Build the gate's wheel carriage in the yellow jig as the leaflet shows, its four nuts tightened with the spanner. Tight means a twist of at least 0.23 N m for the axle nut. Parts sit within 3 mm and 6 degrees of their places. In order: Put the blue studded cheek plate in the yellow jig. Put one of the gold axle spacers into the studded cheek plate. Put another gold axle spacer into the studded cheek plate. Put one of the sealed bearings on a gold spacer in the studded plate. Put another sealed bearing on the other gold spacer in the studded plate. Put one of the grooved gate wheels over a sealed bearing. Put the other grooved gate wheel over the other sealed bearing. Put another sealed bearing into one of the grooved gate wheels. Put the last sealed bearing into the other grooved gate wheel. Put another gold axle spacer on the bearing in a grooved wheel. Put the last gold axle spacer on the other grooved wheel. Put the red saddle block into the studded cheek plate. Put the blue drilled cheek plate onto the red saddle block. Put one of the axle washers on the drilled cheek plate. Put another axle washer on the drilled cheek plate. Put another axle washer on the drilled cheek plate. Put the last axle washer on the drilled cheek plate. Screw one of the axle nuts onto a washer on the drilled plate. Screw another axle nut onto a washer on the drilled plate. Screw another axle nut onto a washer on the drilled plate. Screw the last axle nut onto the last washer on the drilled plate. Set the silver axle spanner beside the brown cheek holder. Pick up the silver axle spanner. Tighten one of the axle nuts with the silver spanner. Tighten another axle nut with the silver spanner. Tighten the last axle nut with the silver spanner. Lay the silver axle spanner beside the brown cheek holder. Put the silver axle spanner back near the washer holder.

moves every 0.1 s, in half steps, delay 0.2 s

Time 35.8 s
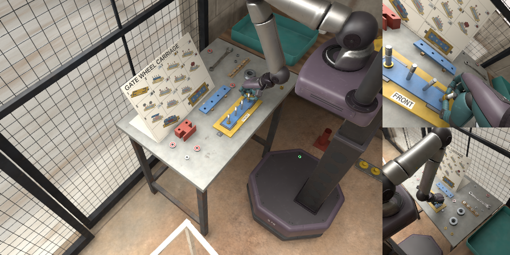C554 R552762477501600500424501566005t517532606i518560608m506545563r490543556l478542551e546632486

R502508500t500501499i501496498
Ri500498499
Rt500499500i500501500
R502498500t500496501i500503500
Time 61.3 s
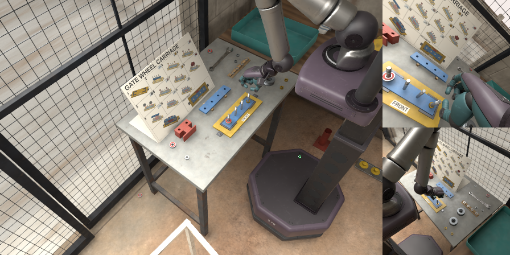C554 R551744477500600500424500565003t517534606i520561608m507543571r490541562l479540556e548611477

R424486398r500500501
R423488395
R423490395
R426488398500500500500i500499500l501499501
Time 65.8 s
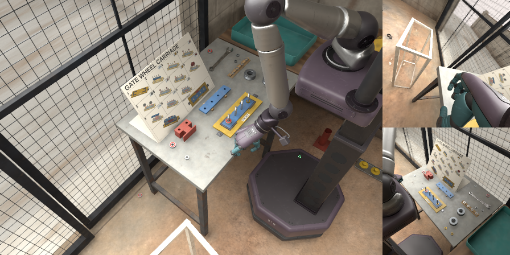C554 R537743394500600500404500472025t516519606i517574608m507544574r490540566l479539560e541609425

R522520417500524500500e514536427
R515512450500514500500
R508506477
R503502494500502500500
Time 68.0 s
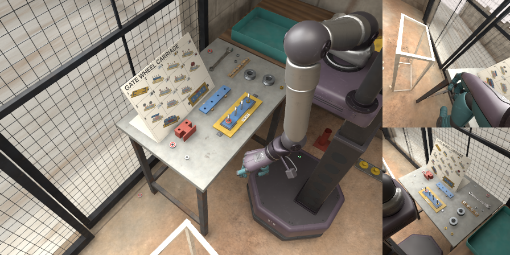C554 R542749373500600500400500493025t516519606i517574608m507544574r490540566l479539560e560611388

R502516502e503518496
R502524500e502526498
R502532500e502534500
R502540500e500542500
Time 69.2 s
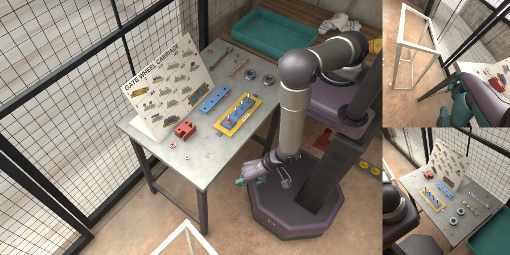C554 R542768373500600500400500493025t516519606i517574608m507544574r490540566l479539560e559629387

R502550500e500552498
R502548500e500548500
R502550502e500552500
R500550502e500550500
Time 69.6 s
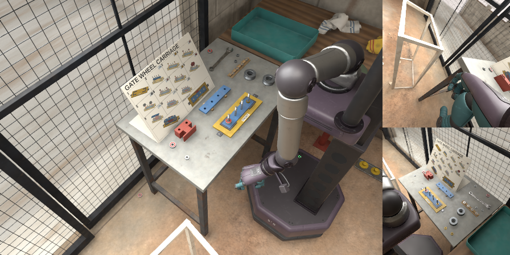C554 R542778373500600500400500493025t516519606i517574608m507544574r490540566l479539560e559638387

R500548502e500550500
R500546500e500548500
R502546500e500548500
R502548500e500550500
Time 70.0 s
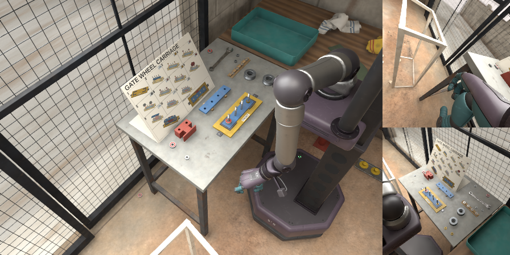C554 R542786373500600500400500493025t516519606i517574608m507544574r490540566l479539560e559647387

R502548502e502550500
R502552502e500554498
R502548502e500550498
R502548500e500550498
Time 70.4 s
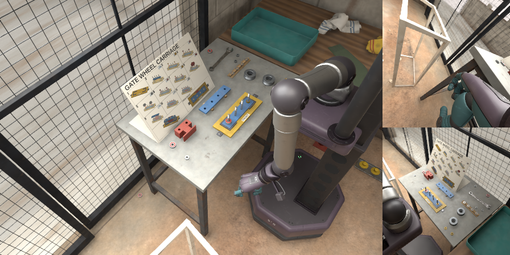C554 R542795373500600500400500493025t516519606i517574608m507544574r490540566l479539560e559655387

R500548500e500550500
R500548500e500550500
R500548500e500550500
R502548502e500550500
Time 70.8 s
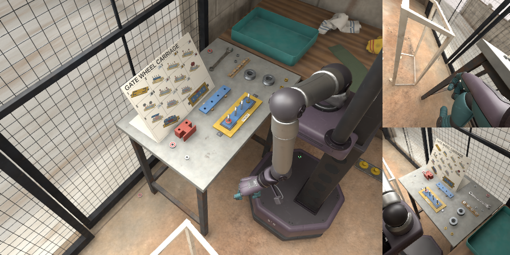C554 R542804373500600500400500493025t516519606i517574608m507544574r490540566l479539560e559664387

R502548502e502550500
R502554502e500556500
R502556500e500558500
R502556500e500558498
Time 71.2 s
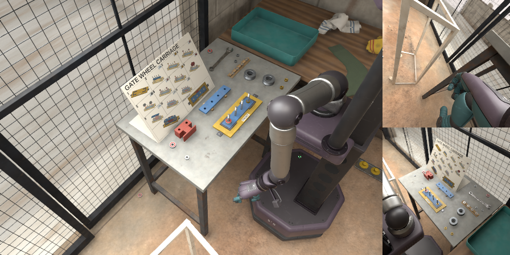C554 R542812373500600500400500493025t516519606i517574608m507544574r490540566l479539560e559673387

R500554500e500556498
R500552500e500554498
R502550502e500552500
R502548502e500550500
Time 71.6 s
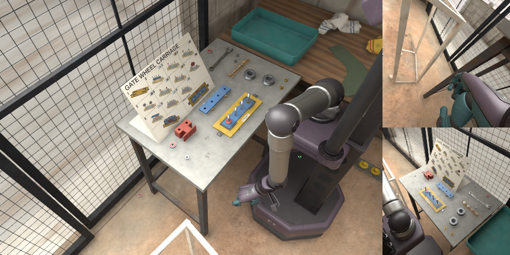C554 R542822373500600500400500493025t516519606i517574608m507544574r490540566l479539560e559682387

R502546502e500548500
R500546500e500548500
R500546500e500548500
R500546500e500548500
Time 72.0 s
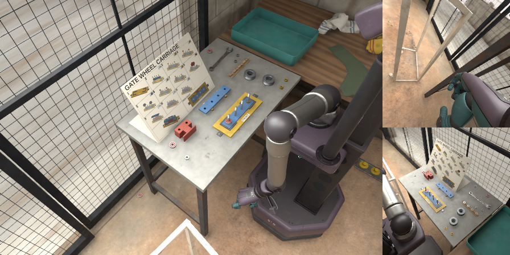C554 R542829373500600500400500493025t516519606i517574608m507544574r490540566l479539560e559691387

R502546500e500548500
R502548500e500550500
R502548502e502550500
R500546502e504546501
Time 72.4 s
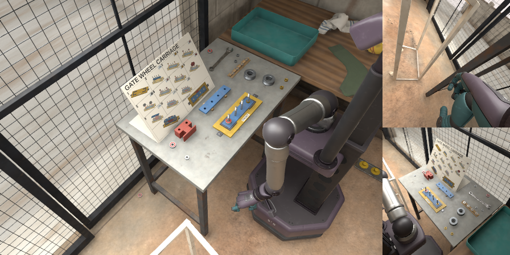C554 R542839373500600500400500493025t516519606i517574608m507544574r490540566l479539560e559699387

R500538502e506540503
R502530500e504532503
R502522500e502524500
R500514500e500516500
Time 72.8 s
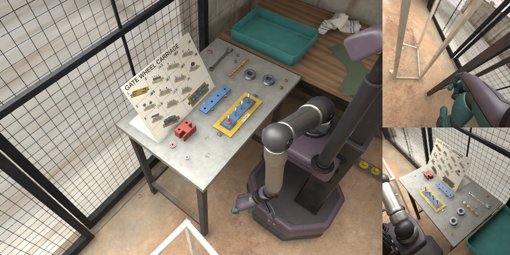C554 R542846373500600500400500493025t516519606i517574608m507544574r490540566l479539560e560707387

R500508500
hold
hold
hold
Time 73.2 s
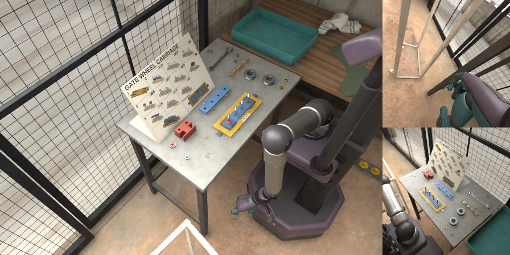C554 R542849373500600500400500493025t516519606i517574608m507544574r490540566l479539560e560710388

R500502500
R500508500
R502514500e498516500
R502524502e500524500
R502530502e502532500
R500538502e502540500
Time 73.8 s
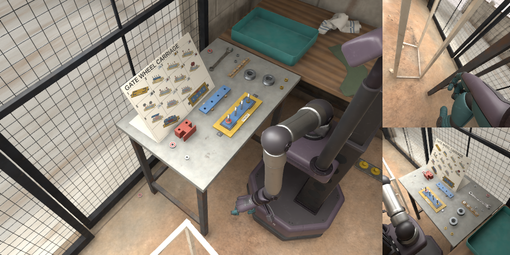C554 R542850373500600500400500493025t516519606i517574608m507544574r490540566l479539560e560711387

R500544500e500546500
R500554500e498554498
R500560500e496562497
R502564500e497566495
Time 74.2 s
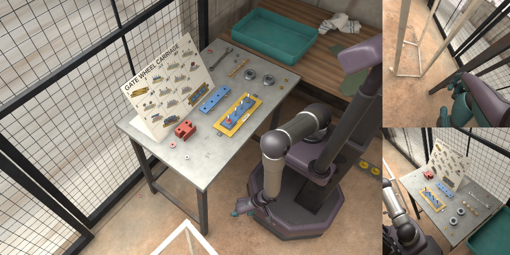C554 R542858373500600500400500493025t516519606i517574608m507544574r490540566l479539560e560718387

R502558502e498560498
R502554502e498556498
R500548500e500550500
R500550500e500550500
